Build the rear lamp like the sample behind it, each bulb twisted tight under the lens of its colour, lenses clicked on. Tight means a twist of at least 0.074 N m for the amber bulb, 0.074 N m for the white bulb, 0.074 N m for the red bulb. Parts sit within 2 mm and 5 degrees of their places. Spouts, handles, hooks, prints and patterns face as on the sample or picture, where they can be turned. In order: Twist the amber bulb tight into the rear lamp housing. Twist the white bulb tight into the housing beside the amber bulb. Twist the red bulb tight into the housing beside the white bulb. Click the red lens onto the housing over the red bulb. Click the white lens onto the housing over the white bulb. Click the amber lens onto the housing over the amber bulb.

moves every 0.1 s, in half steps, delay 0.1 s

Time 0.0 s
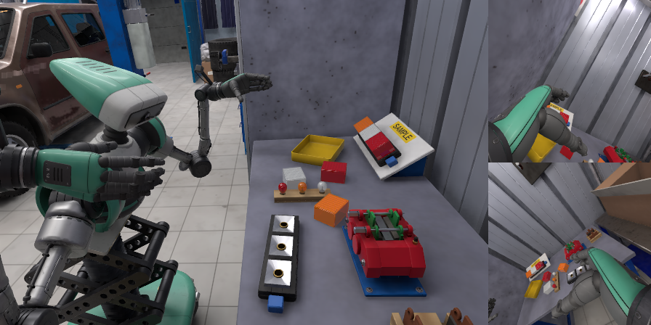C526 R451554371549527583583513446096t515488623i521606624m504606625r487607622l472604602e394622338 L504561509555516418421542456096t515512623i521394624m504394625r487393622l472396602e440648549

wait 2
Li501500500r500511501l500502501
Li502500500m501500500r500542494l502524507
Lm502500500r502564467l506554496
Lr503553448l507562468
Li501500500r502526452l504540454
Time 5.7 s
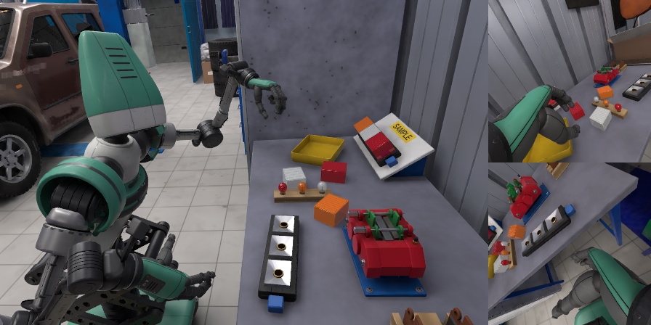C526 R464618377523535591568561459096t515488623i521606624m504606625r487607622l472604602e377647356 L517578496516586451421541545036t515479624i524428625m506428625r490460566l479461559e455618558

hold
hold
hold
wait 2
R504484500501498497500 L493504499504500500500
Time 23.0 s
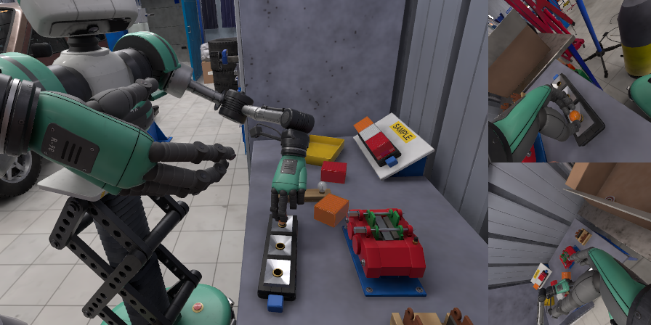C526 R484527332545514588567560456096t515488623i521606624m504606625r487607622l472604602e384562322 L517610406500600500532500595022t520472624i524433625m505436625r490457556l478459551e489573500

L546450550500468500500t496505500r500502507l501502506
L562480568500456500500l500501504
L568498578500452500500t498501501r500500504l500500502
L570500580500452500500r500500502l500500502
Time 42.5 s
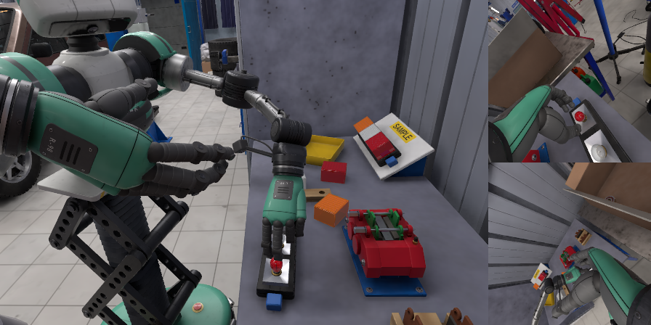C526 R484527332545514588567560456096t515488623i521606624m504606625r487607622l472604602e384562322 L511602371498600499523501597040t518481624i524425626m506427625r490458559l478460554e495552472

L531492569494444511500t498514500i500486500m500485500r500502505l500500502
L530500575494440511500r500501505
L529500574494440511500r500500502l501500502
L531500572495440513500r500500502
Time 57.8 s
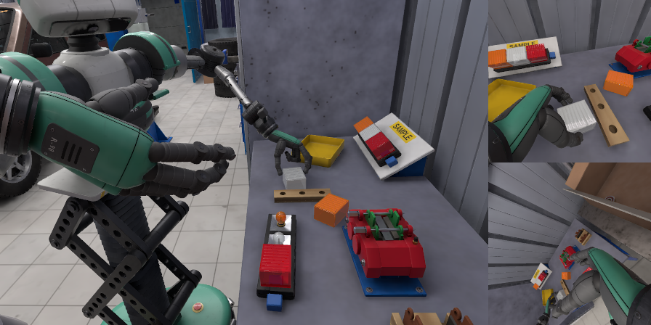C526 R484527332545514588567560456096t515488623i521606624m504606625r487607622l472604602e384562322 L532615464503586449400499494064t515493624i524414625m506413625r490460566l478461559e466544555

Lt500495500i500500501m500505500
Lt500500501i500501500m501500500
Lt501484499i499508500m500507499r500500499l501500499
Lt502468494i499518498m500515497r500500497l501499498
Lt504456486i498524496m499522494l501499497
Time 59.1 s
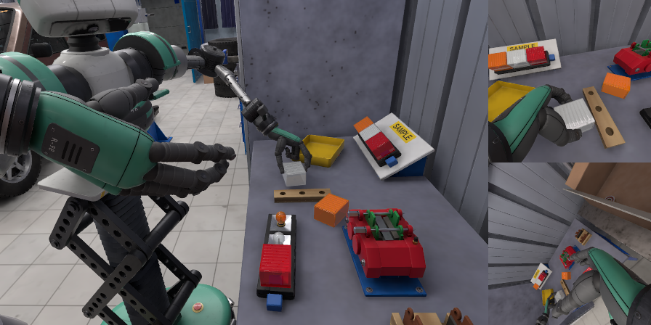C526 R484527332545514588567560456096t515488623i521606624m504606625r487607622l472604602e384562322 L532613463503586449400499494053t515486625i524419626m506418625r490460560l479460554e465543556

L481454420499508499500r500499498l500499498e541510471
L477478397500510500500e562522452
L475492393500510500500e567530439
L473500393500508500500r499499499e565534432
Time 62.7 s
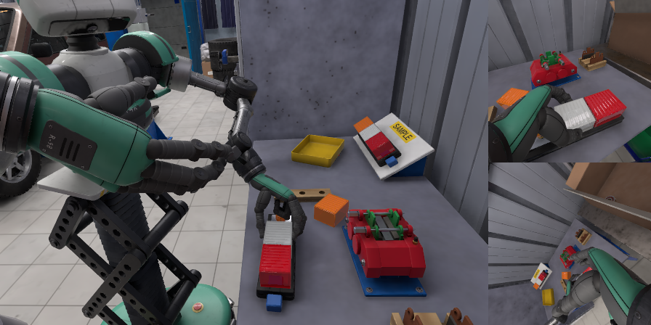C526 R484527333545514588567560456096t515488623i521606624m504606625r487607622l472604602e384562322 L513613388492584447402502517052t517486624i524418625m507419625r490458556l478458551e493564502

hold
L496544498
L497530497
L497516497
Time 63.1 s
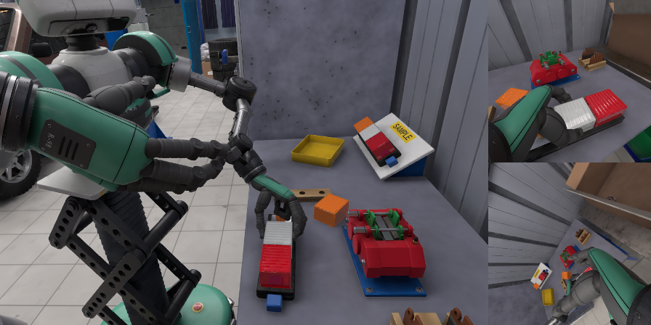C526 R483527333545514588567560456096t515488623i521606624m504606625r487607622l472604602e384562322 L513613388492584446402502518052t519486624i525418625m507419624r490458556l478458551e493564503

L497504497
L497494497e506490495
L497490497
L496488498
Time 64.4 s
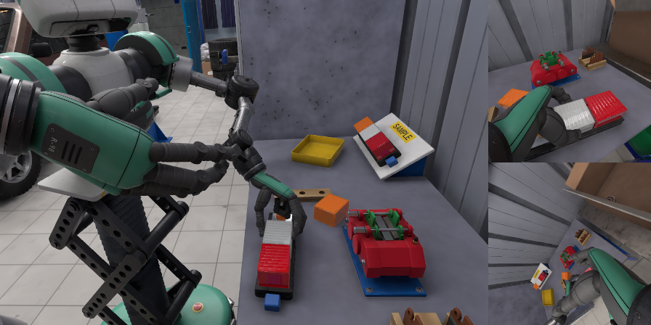C526 R484527332545514588567560456096t515488623i521606624m504606625r487607622l472604602e384562322 L513612388491585449401500517053t515486624i524419625m506418625r490457556l478458551e494563502

L499496501t499501500i500498500m500498500
L499480501t500501500i500498500m500498500
L500458503t500502500i500498500m500498500
L500432503t500509499i500493500m500493500r500501502l500501501
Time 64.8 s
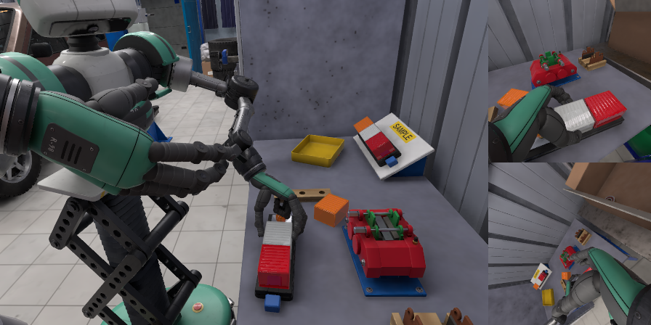C526 R484527332545514588567560456096t515488623i521606624m504606625r487607622l472604602e384562322 L513610388491585448401500517058t514489624i523416625m506416625r490458556l478458551e494563502

L503414503t500511500i500490500m500490500r500501506l501502505e514458503
L515406511499504501500t500508500i500493500m500492500r500501506l500501504e515450516
L531416526499510501500t501502501i500498500m500498500l500501503
L553448546498520504500i500502500m500502500r500500502l501502503
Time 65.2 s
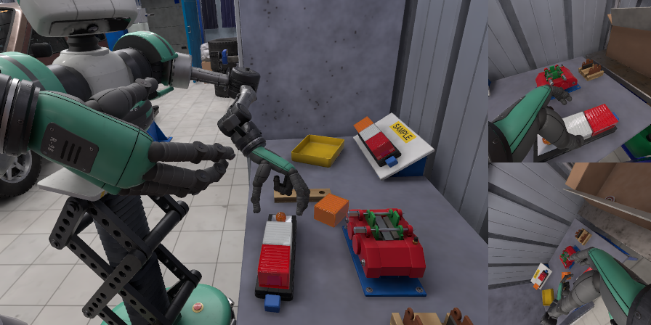C526 R484527332545514588567560456096t515488623i521606624m504606625r487607622l472604602e384562322 L514593389491585448402501518077t514499624i524407626m506407625r490459561l478460555e497555504

L572478561494528505500r500500502l501502503
L583498570491530505500t500499500r500500502
L584502572491530505500r500500502
L584502572491528505500r500500502l500499501
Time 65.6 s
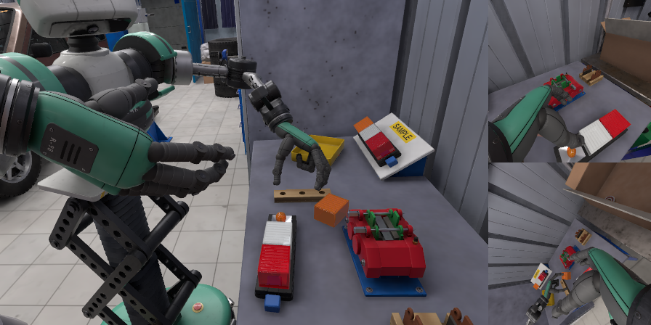C526 R484527332545514588567560456096t515488623i521606624m504606625r487607622l472604602e384562322 L527586401479582448407499536074t515498625i524409626m506409625r490459564l479462558e495549518

L585502569493528504500
L585502569493530504500l500499501
L583504568493530504500
L578512565493530504500
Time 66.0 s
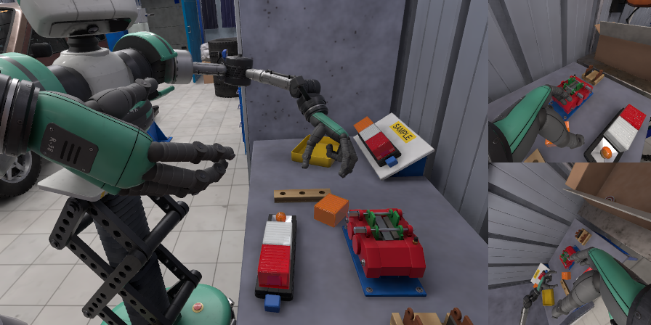C526 R484527332545514588567560456096t515488623i521606624m504606625r487607622l472604602e384562322 L545586416465578449416498555074t515498625i524409626m506409625r490459566l478461559e493549523

L569524559493528504500
L546550539494518503500
L520572519497508500500
L504570507500504500500
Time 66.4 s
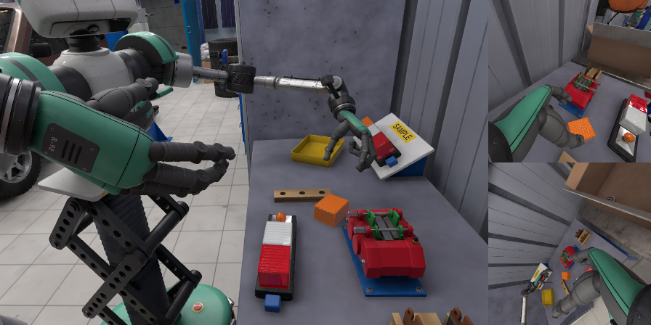C526 R484527332545514588567560456096t515488623i521606624m504606625r487607622l472604602e384562322 L559591427454574451428500569074t515498625i524409626m506409625r490459566l478461559e495555514

L500552503
L500528500
hold
hold
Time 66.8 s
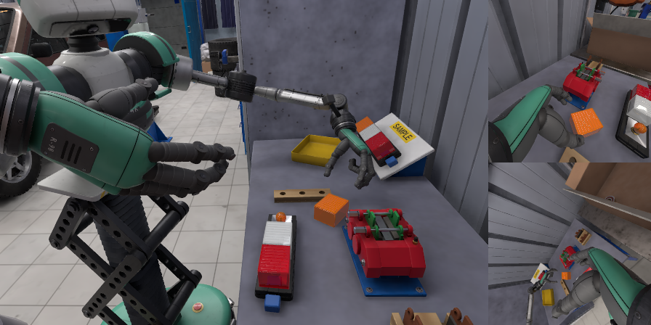C526 R484527332545514588567560456096t515488623i521606624m504606625r487607622l472604602e384562322 L559603428452574452429500571074t515498625i524409626m506409625r490459566l478461559e494560511

hold
L495510494501498499500e498496504
L489522488
L481532482500496500500
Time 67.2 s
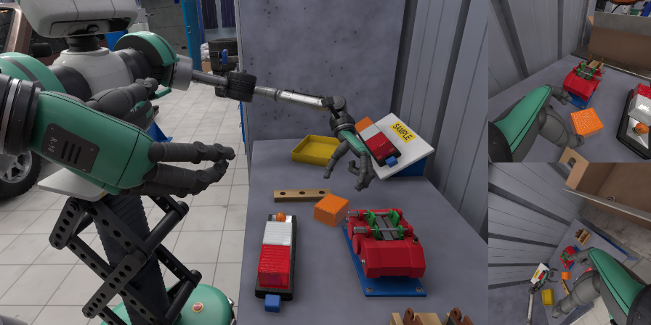C526 R484527332545514588567560456096t515488623i521606624m504606625r487607622l472604602e384562322 L559604427453574452429500570074t515498625i524409626m506409625r490459566l478461559e494559511

L474544475t500499500i500502500m500503500
L473546473t500496500i500504500m500505500
L474544475i500504500
L481534479t500496500i500504500m500505500
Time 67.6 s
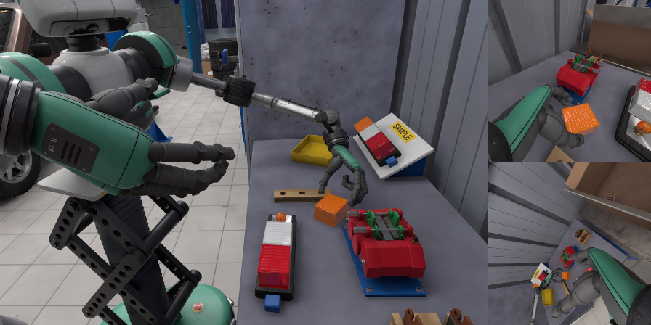C526 R484527332545514588567560456096t515488623i521606624m504606625r487607622l472604602e384562322 L554613422454574451427500569069t515496625i523411626m506412625r490459566l478461559e492563511

L485524484t500496500i500504500m500505500
L492512491i500504500m500505500
L496504498t500496500i500504500m500505500
Lt500497500i500504500m500505500
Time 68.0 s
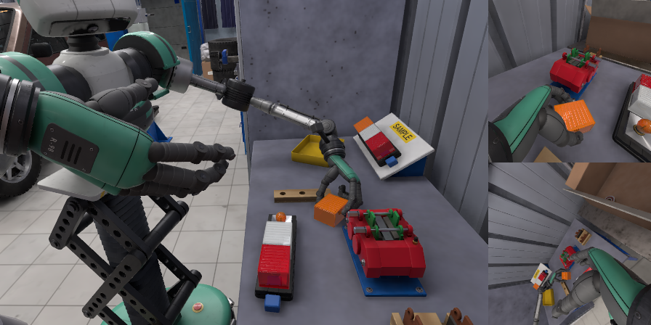C526 R484527332545514588567560456096t515488623i521606624m504606625r487607622l472604602e384562322 L551618419454574451427500569059t515491625i523416626m506418625r490459566l478461559e491566509

Lt500496500i500505500m501500500
Lt500501500i500505500
Li500500499m500501500
Lt500483498i499507499m499510498r500500499l501500499
Lt502465494i499515498m499517496r500500497l501500497
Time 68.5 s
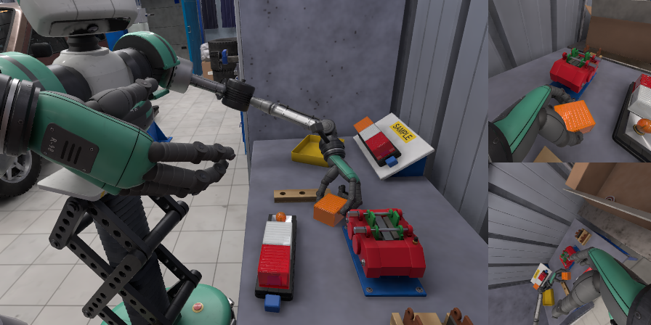C526 R484527332545514588567560456096t515488623i521606624m504606625r487607622l472604602e384562322 L551618420454574451427500569058t515492625i524419625m507419626r490459566l478461559e491566510

Lt504454487i498521496m499522493
Li499521496r500500497
L501498501t504455486i498524495m500524492r500500497l501500498
Ll501499498
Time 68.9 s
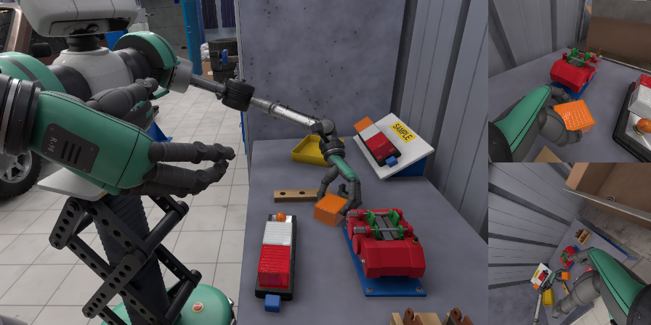C526 R484527332545514588567560456096t515488623i521606624m504606625r487607622l472604602e384562322 L551618420454574451427500569053t515488625i523420625m506420625r490459562l479461556e491566510

Lr500500497l500499498
Lr500500497l500500498
hold
L500498500r500499497l500499498
L500490500
L500478500
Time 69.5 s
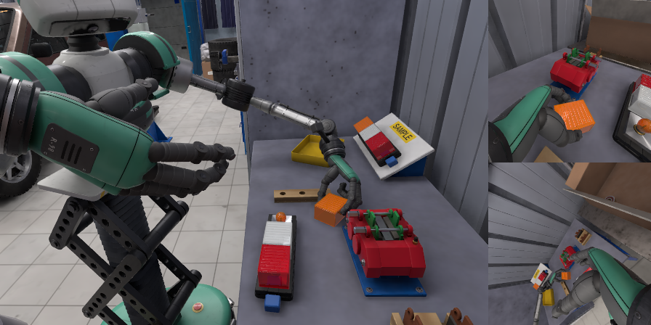C526 R484527332545514588567560456096t515488623i521606624m504606625r487607622l472604602e384562322 L551618420454574451427500569053t515488625i523420625m507420625r490459558l479460553e491566509

L500458500
L500440500r499499499l500499499e508470520
L489430497501494499500
L468432491501484499500
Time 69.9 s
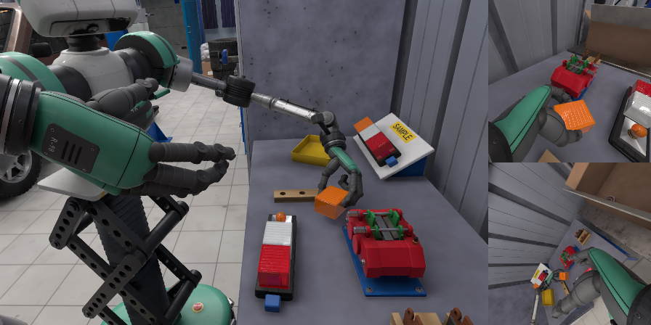C526 R484527332545514588567560456096t515488623i521606624m504606625r487607622l472604602e384562322 L552610420454574451427500569053t515488625i523420625m507420625r490458557l479459552e492562512

L448450485500476500500
L434474481497470500500
L426492478497468500500
L425498477499470501500
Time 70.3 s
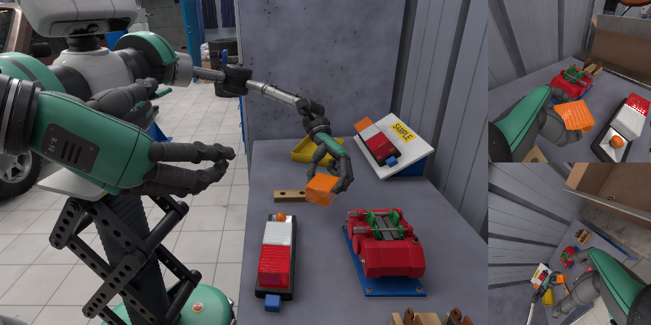C526 R484527332545514588567560456096t515488623i521606624m504606625r487607622l472604602e384562322 L542600417463575445417500556053t515488625i523420625m507420625r490458556l478458551e490555524

L426498475499470501500
L429498475499470501500
L432498476499470501500e489532502
L437498479499470501500e492534494
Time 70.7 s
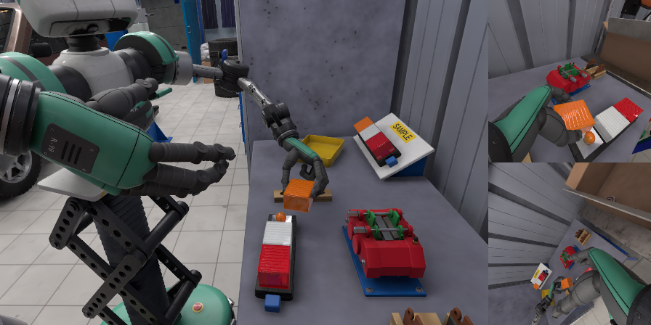C526 R484527332545514588567560456096t515488623i521606624m504606625r487607622l472604602e384562322 L527600411476575438407500536053t515488625i523420625m507420625r490458556l478458551e488555530

L453496484497476500500e495528488
L469496487499484499500
L486498494
hold
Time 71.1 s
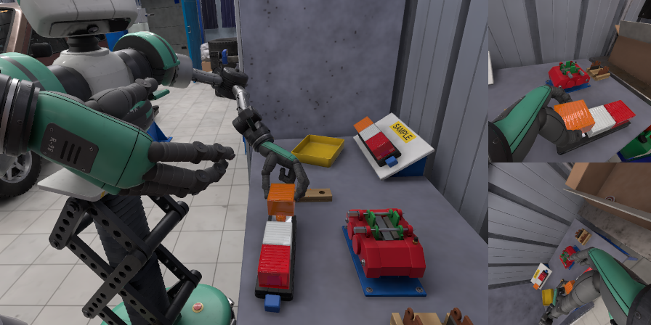C526 R484527332545514588567560456096t515488623i521606624m504606625r487607622l472604602e384562322 L517600408488575434402500519053t515488625i523420625m507420625r490458556l478458551e486561528

hold
L500514500499500501500
L500528497499498501500
L499540496
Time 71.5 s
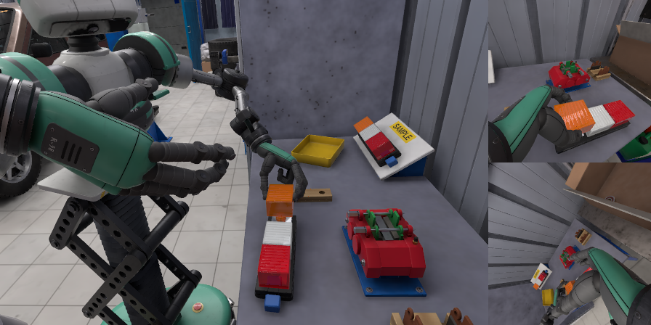C526 R484527332545514588567560456096t515488623i521606624m504606625r487607622l472604602e384562322 L517600407488575434402500518053t515488625i523420625m507420625r490458556l478458551e486562528

L499544499
L499538501
L499526501
L499520501
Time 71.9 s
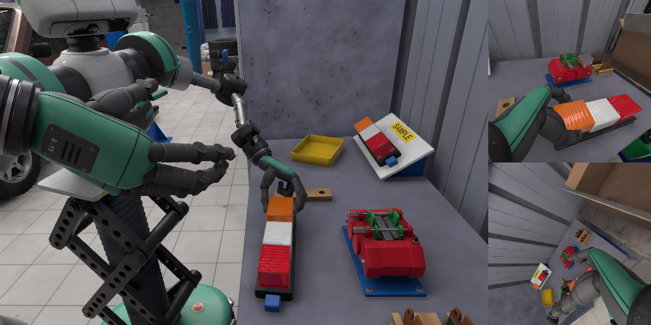C526 R484527332545514588567560456096t515488623i521606624m504606625r487607622l472604602e384562322 L517610407488574434401500517053t515488625i523420625m507420625r490458556l478458551e485566527

L500516500
hold
hold
hold
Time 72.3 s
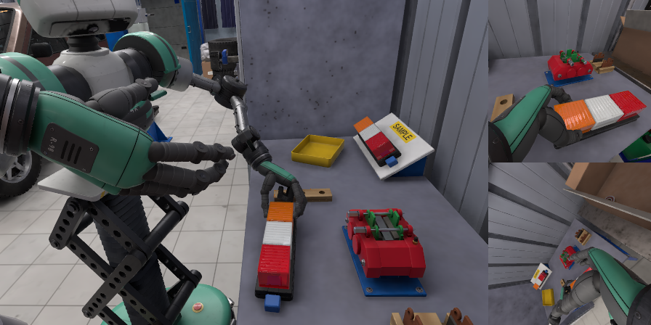C526 R484527332545514588567560456096t515488623i521606624m504606625r487607622l472604602e384562322 L517613407488574434401500517053t516488625i523420625m507420625r490458556l478458551e484567526

L499510501
L499518501
L499526501e499506496
L497534500
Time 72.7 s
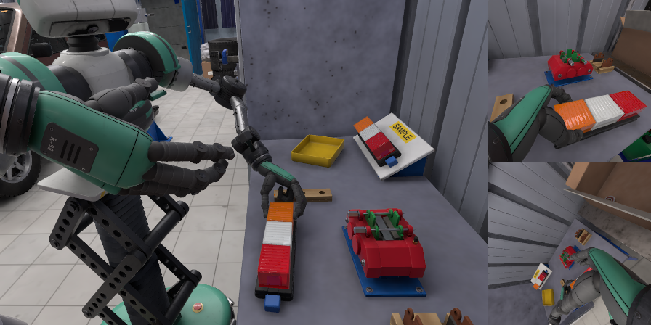C526 R484527332545514588567560456096t515488623i521606624m504606625r487607622l472604602e384562322 L517613407489574433402500517052t517488625i524420625m507420625r490458556l478458551e484568526

L497542500
L497546500
L497546500
L499542499
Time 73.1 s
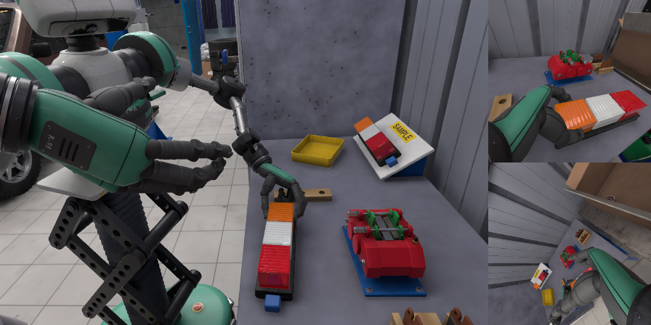C526 R483527333545514588567560456096t515488623i521606624m504606625r487607622l472604602e384562322 L517614407489573432402502518052t520488624i525420625m508421625r490458556l478458551e483568526

L497528497
L497514497
L499502499
L499492499
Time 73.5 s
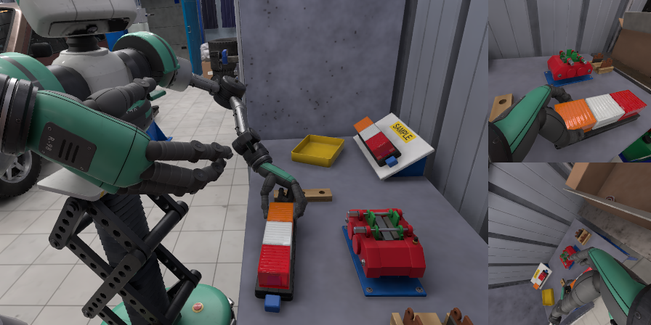C526 R484527332545514588567560456096t515488623i521606624m504606625r487607622l472604602e384562322 L517614407489573433402501518052t519488624i524420625m508421625r490458556l478458551e484568527

L499488499
L497488500
L499488501
hold
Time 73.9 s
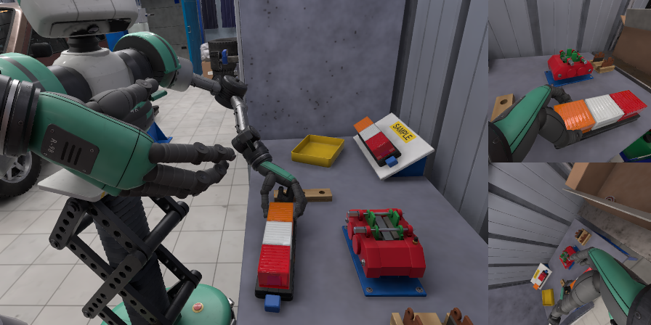C526 R484527332545514588567560456096t515488623i521606624m504606625r487607622l472604602e384562322 L517613407488574434401500517053t516488624i523420625m507421625r490458556l478458551e484567526

Lt505455486r500499499
L500494500
L500496500t503465492i499518497m499518495r500499500
L499502501t501488499i500506500m500506499r500501500
L499506501t500501500i500499500m500499500
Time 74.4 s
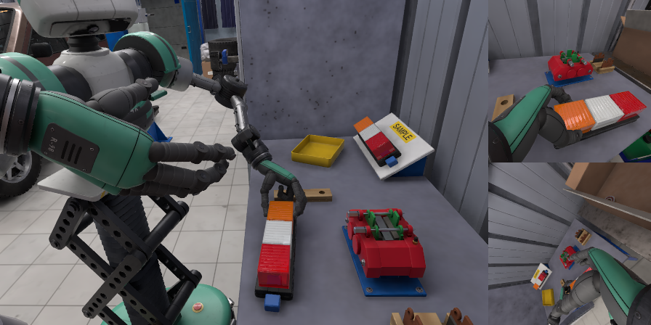C526 R484527332545514588567560456096t515488623i521606624m504606625r487607622l472604602e384562322 L517612407488574434401500517053t516488624i523420625m507421625r490457556l478458551e484567526

Lt500501500i500499500
L497496500t500501500i500498500m500498500
L500482500t500501500i500498500m500498500e507486502
L501464501t500505499i500495500m500495500r500500502l500501501
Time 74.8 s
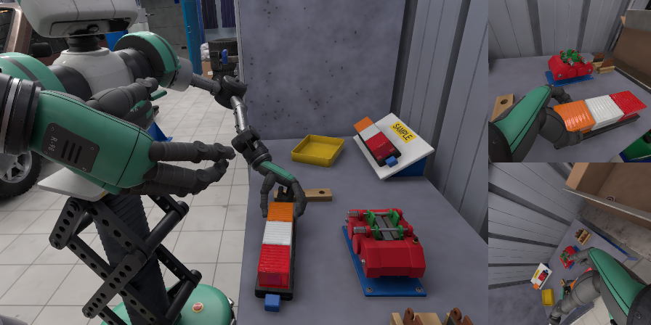C526 R484527332545514588567560456096t515488623i521606624m504606625r487607622l472604602e384562322 L517613407489574434401500517058t516491624i523418625m506418625r490458556l478458551e484567526

L502442511t500509500i500489500m500489500r500500504
L503426521r500499505l501502505
L507420534t500504500i500495500m500495500r500501506l501501503
L509426543t500499500i501500500r500500504l501501506
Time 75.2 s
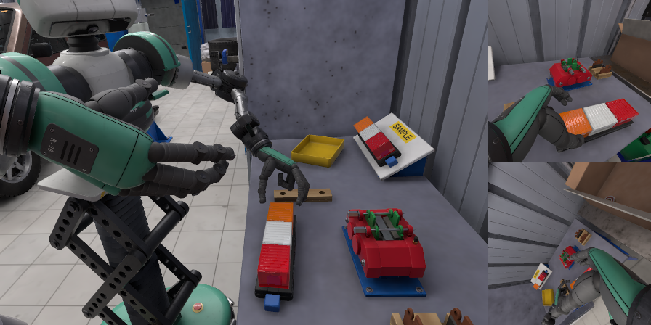C526 R484527332545514588567560456096t515488623i521606624m504606625r487607622l472604602e384562322 L517601409489574434401500517075t515499624i523409626m506409625r490458559l478459553e485562529

L507444537m500501500l500501504
L504462526i500501500r500500502l500501504
L504480513l500500502
hold
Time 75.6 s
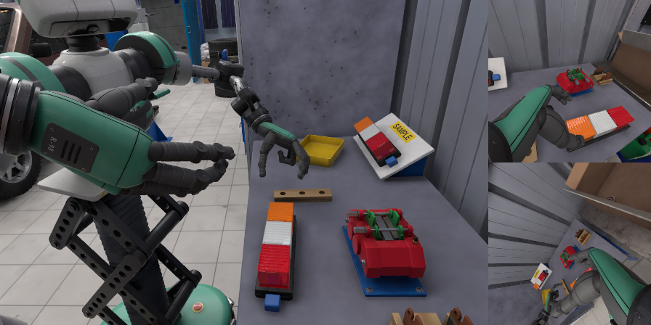C526 R484527332545514588567560456096t515488623i521606624m504606625r487607622l472604602e384562322 L518590416489574434401500517075t515498624i524408626m506408625r490458563l478461558e483554536

Lr500501501
hold
Lr500501501
hold
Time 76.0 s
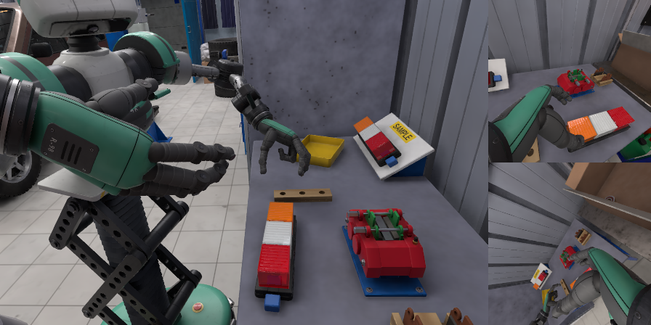C526 R484527332545514588567560456096t515488623i521606624m504606625r487607622l472604602e384562322 L519588417488574434402500517074t515498624i523409625m506408625r490459565l478461559e483554537

hold
hold
hold
hold
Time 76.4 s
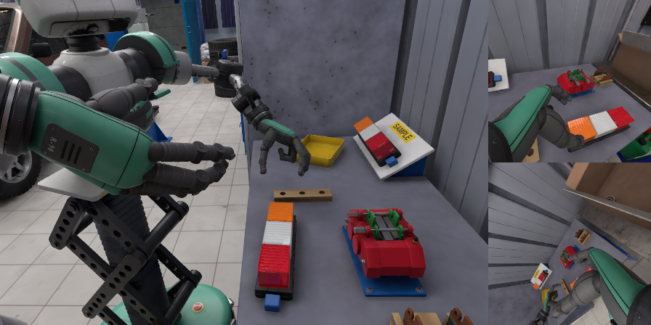C526 R484527332545514588567560456096t515488623i521606624m504606625r487607622l472604602e384562322 L519588417488574434402500517074t515498624i523409625m506408625r490460566l478461559e483554537

done
